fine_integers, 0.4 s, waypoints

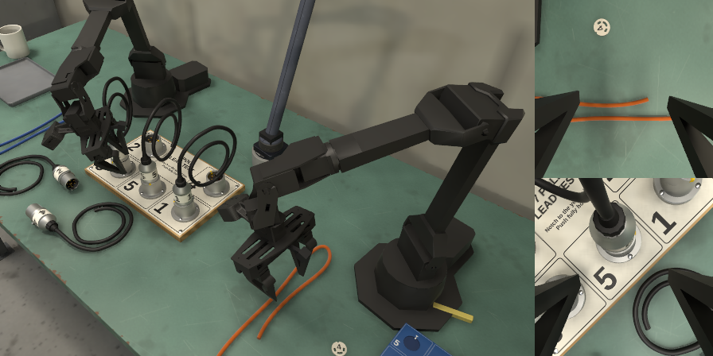R 344 -128 126, -27 17 -95, 56 83 -1, 66. L 315 368 158, -2 24 -97, 100 6 0, 66. Camera 633 660 794, -50 -53 -68, -73 68 1
34405,-12787,12562,-8304,-26978,-1215,6600,31471,36797,15791,-20230,-21490,-2430,6600

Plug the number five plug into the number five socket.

38612,-13162,13684,-7460,-27297,-964,6600,31473,36794,15781,-20227,-21487,-2426,6589
